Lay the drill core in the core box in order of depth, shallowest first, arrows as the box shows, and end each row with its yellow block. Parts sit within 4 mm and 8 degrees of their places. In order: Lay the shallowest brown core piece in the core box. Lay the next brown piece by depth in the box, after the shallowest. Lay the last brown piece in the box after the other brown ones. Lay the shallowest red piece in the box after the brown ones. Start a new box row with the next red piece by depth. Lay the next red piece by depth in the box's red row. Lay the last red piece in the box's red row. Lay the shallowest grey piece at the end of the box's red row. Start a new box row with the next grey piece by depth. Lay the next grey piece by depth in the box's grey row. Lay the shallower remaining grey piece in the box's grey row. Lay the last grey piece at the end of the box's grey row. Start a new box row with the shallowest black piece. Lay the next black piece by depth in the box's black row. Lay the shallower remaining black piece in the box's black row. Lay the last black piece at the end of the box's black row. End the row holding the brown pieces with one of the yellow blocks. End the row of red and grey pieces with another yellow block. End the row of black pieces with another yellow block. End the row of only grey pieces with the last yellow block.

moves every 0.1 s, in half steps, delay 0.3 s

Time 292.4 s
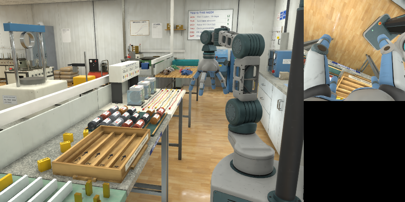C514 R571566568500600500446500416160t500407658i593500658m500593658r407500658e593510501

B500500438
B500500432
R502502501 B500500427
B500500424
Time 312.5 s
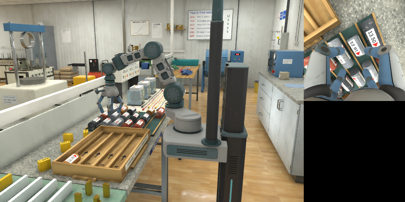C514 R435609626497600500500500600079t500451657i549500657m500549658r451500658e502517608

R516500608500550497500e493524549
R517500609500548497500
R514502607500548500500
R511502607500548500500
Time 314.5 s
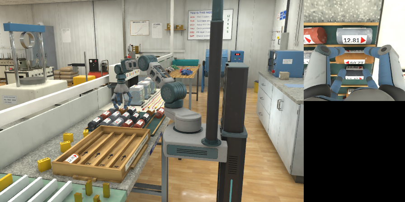C514 R444619691500600500586500551079t500451657i549500657m500549658r451500658e492538640

hold
hold
hold
Rt500505500i495500500m500495500r505500500
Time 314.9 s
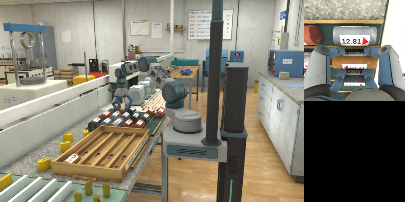C514 R445625691500600500585500552079t500451657i549500657m500549658r451500658e493540641

hold
Ri495500500m500495500r505500500
Rt500505500i495500500m500494500r506500500
Ri495500500m500494500r506500500
R500500500t500501500i495500500m500494500r506500500
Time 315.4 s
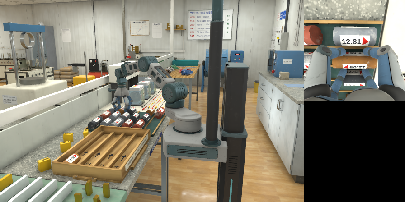C514 R445624691500600500585500552071t500455657i545500657m500546658r454500658e493540641

Rt500501500i499500500m500498500r502500500
Rt500511497i483500495m500483494r517500494
Rt500522492i468500487m500468486r532500486
Rt500529488i458500479m500459479r541500479
R500498500t500526489i460500480m500461481
R500486500r538500481
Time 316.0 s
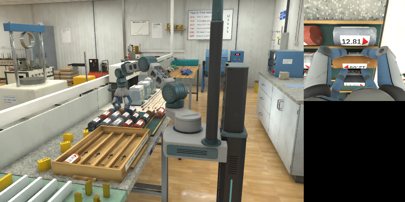C514 R445624691500600500585500552063t500458657i541500658m500540658r460500658e493539641

R498468499
R498440496500498500500
R497418485500492500500
R493422452502476501500
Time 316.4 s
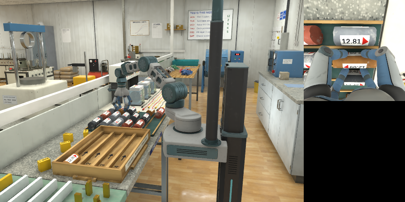C514 R445624691500600500585500552055t500463655i537500656m500536656r463500656e493539640

R491442418502458501500
R488466397502446501500
R486484390502442501500e526460448
R485494388500440500500
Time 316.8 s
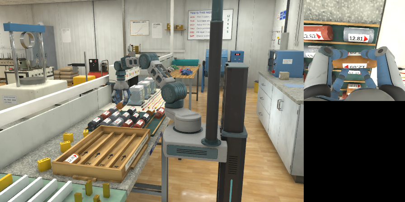C514 R444610686499600500581500559055t500463655i537500656m500536656r463500656e495533636

R487496386499442502500
R484496386500442503500
R484496386502440501500
R485496388502440501500
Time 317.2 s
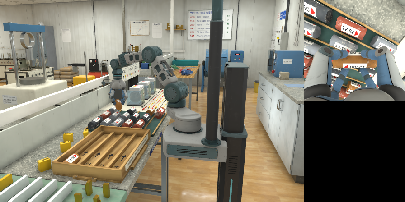C514 R441606664498600501549500587055t500463655i537500656m500536656r463500656e500523624

R485496388502442501500
R485496388502442501500
R485496388502442501500
R485496388502442501500
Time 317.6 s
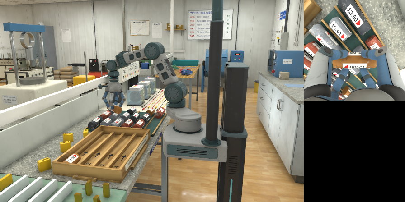C514 R437606639496600502507499600055t500463655i537500656m500536656r463500656e503518613

R485496388503442500500
R485496388504442501500e495500466
R485498388504442501500
R487496389503442503500
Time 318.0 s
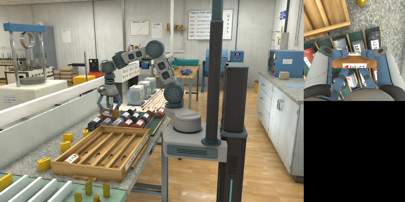C514 R434606618494600501469497595055t500463655i537500656m500536656r463500656e504515604

R484496386502440501500
R485496388504440501500
R485496388504442501500
R485496388504442501500t500523491i462499480m501463481r537499481
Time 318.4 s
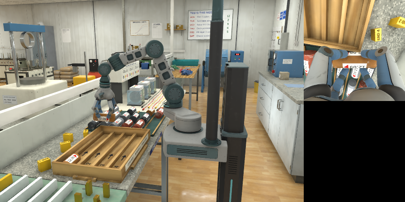C514 R431606594493600502432494573055t500463655i537500656m500536656r463500656e502515596

R485496388504442501500i462499480m501463481r537499481
R485498388506442502500i462499480m501463481r537499481
R485496388506442502500i462499480m501463481r537499481
R485496388507442501500i462499480m501463481r537499481
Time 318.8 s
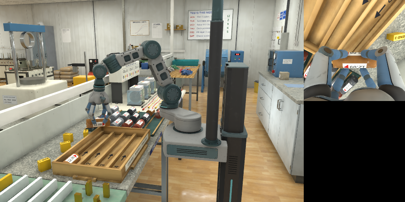C514 R427606570492600502407491536055t500463655i537500656m500536656r463500656e496516587

R486498390507442501500i462499480m501463481r537499481
R487504395506444502500i462499480m501463481r537498481e468526439
R488508403504450501500i462498480m501463481r537498481e470524440
R493516431504464501500i462498480m501463481r537498481e476518451
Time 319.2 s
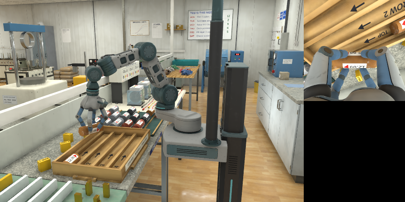C514 R423606546490599502401490492055t500463656i537500656m500536656r463500656e489518574

R494522455502478501500i462498480m501463482r537498482
R498514480499490502500i462498480m501463482r537498482
Ri462498480m501463481r537498481
R499496502500500500500i462498480m501463481r537498481
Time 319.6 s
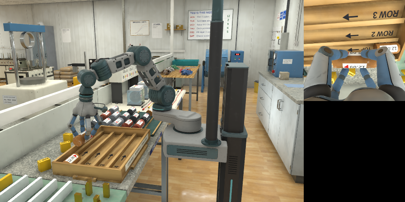C514 R420609522489599503413492452055t500463656i537500656m500536656r463500656e482522562

R500496503i462498480m501463481r537498481
Ri462498480m501463482r537498482
Ri462498479m501463481r537498481
Ri462498479m501463481r537498481
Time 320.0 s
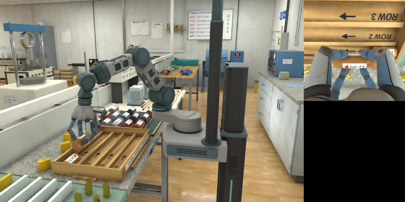C514 R419611520488599502415491448055t500463656i537500656m500536656r464500656e481524560

R501506498i462498479m501463481r537498481
R500524497i462498480m501463481r537498481
R500540494502500501500i462498480m501463481r537498481
R498546493i462498480m501463481r537498481
R501542493i462498479m501463481r537498481
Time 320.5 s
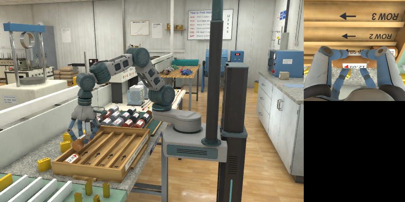C514 R419612520488599502415491448055t500463656i537500656m500536656r463500656e481524560

R500532497i462498479m501463481r537498481
R501516498499500502500i462498479m501463481r537498481
R500504500i462498479m501463481r537498481
Ri462498479m502463481r537498481
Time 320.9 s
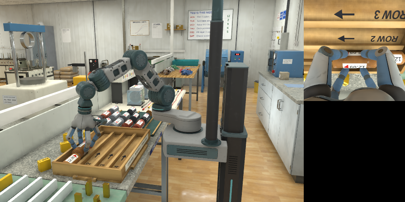C514 R419620519488599503415491448055t500463656i537500656m500536656r463500656e478527557

Ri462498479m502463481r537498481
Ri462498479m502463481r537498481
R503498500t500512496i479499492m501480493r520499493
Rt500501500i500500501m500501500r500500499
R500494500t500498500i502500500m500502500r498500500
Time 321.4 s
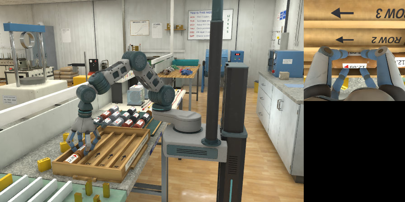C514 R419624518487599503415491448055t500463656i537500656m500536656r463500656e478528557

R500494500t500496500i504500500m500504500r496500500
R504486501t500491501i509500500m500509500r491500501
R507470504i509500500m500510500r490500500
R514452517t500494501r492500500
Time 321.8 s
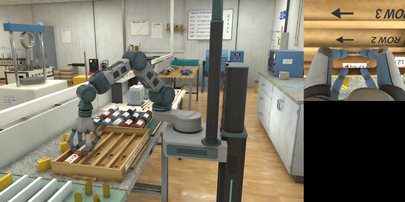C514 R419624518487599503415491448058t500462656i539500657m500539657r461500656e478527557

R527438539t500497501m500504501
R538442564500502497500r499500501
R544462585i501500501
R544484596500500497500
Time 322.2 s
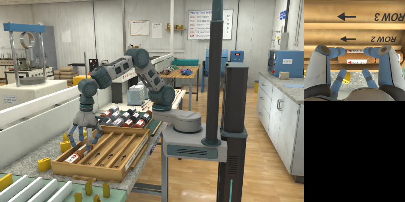C514 R420618520487599503415491448075t500453657i547500657m500548657r452500657e481525559

R545494601500500497500
R546498603501500496500
R546500603501502496500
R545500601
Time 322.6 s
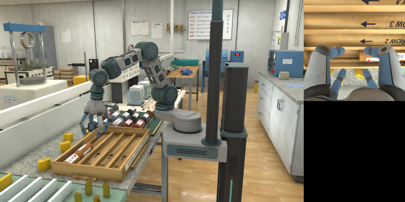C514 R431609539488599502415491448079t500451658i549500658m500549658r451500658e492517573

R545500601498500496500
R546500600498500496500
R546500603501502496500
R545500601
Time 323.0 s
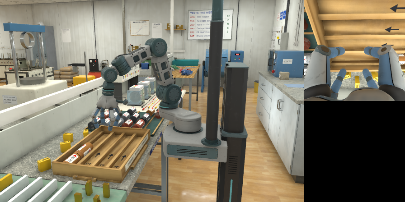C514 R441609561490599502414492449079t500451658i549500658m500549658r451500658e504513586

R545500601500500497500
R545500601500500497500
R545500601501502496500
R545500601501502496500
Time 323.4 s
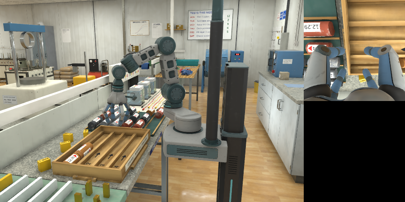C514 R451609583492600502414494449079t500451658i549500658m500549658r451500658e517511596

R545500601
R548500601500500497500
R546500600500502497500e532504522
R545500601
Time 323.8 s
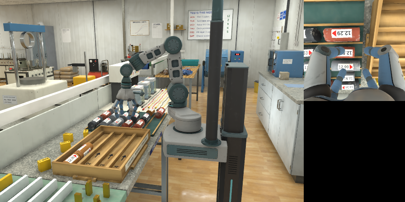C514 R461609604494600501414495450079t500451658i549500658m500549658r451500658e528510602

R546500603501502498500
R543498600501500496500
R543500600
R545500601
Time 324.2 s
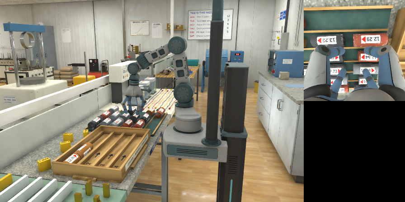C514 R472609626495600500413496451079t500451658i549500658m500549658r451500658e535511606

R546500603501502498500
R546500600
R546500600501502496500
R545506599
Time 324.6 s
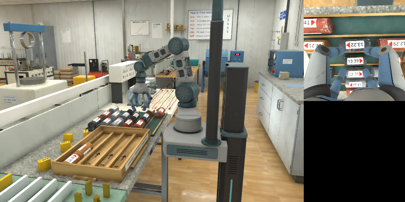C514 R481609648497600500413498450079t500451658i549500658m500549658r451500658e537512611

R541518593
R533528575501502498500
R519536548e496522536
R507532522
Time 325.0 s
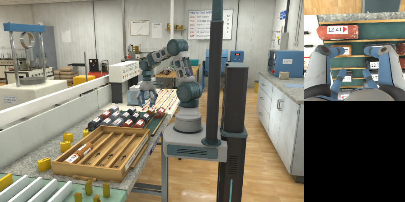C514 R490609667499600500413499451079t500451658i549500658m500549658r451500658e536514620

R503516505
hold
hold
hold
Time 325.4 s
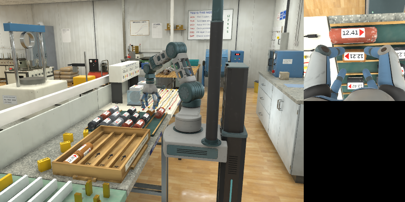C514 R496616678500600500412500452079t500451658i549500658m500549658r451500658e535518628

R500518500
R500536500500498500500
R500540500
R500530500
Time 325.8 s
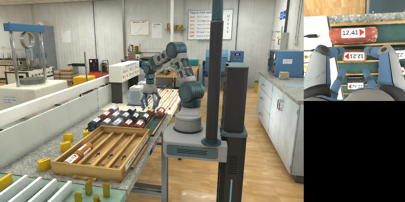C514 R496616678500600500412500452079t500451658i549500658m500549658r451500658e535518628

R501516498
hold
hold
hold
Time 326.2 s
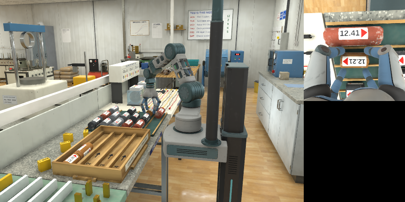C514 R496624678500600500413500451079t500451658i549500658m500549658r451500658e533520630

Rt500505500i494500500m500494500r505500500
hold
Rt500505500r506500500
Rt500505500i494500500m500494500r506500500
Rt500505500i494500500m500494500r506500500
Rt500505500i494500500m500494500r501500500
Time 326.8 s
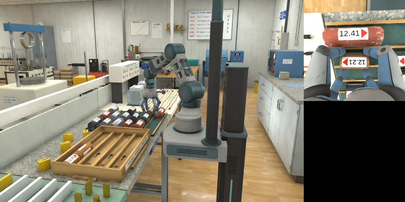C514 R496624678500600500413500451072t500455658i546500658m500546658r454500658e533520630

Rt500505499i491500498m500492498r509500498
Rt500515495i475500491m500475491r525500491
R500502500t500525489i462500481m500461481r540500481
Rt500527488i459500479m500458479r542500479
R500494500m500460480r540500480
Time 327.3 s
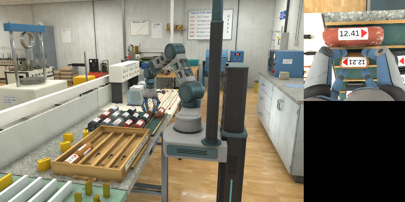C514 R496624678500600500413500451063t500460658i541500658m500542658r458500658e533520630

R498482499t500524490
R498460499
R497436497
R488424480
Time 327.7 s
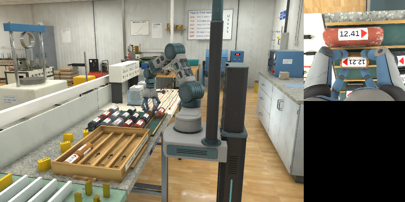C514 R496624678500600500413500451055t500464656i537500657m500538657r462500657e533520630

R475430450
R463450424500500503500
R455474411
R451490406
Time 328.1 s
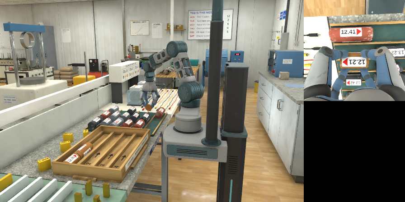C514 R494611675500600500413500451055t500464656i537500657m500538657r462500657e536517625

R450498402499498502500
R451498403500498503500
R453498404500498503500
R451498403
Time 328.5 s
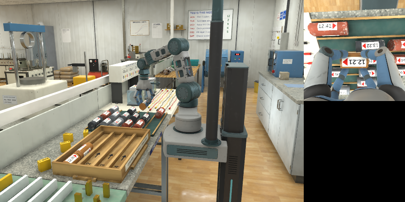C514 R485606659499600501413499451055t500464656i537500657m500538657r462500657e537513615

R450498405499500502500
R451498406499500504500
R453498404499498504500
R453496404
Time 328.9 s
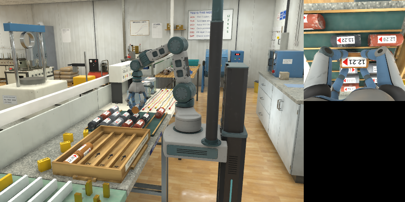C514 R473606635497600502413498450055t500464656i537500657m500538657r462500657e536511608

R451498403500498503500
R451498403
R453498404
R450498405500500503500
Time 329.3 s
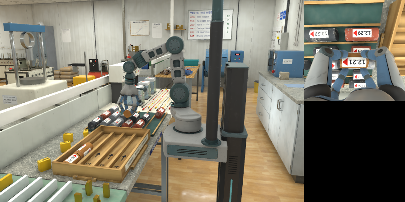C514 R462606615495600502414496450055t500464656i537500657m500538657r462500657e531510604

R451498403
R453496404499498504500e453508478
R453498404e448510474
R454498406e445510466
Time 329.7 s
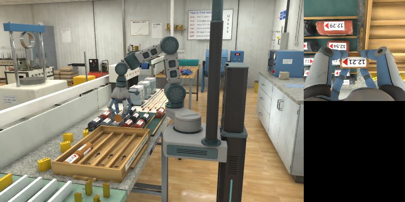C514 R452606594493600503414495450055t500464656i537500657m500538657r462500657e523511600

R450498402500498503500
R450498405
R453498407499500504500
R453500407499500504500
